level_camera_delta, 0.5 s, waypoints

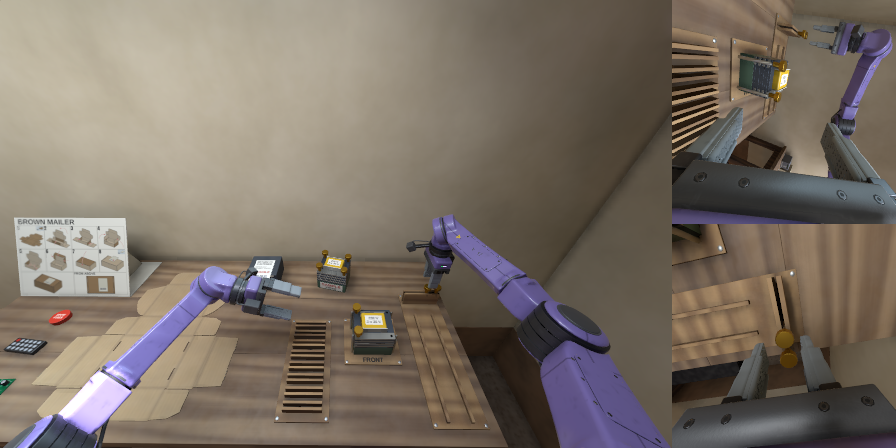R 324 596 551, 0 100 0, 1 0 100, 40. L -121 527 400, 94 34 -1, 34 -94 0, 94. Base. Camera 1565, 0 56 83, 100 0 0

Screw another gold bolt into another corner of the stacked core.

R500532502500501500500 L500500500500500500501 B500500500
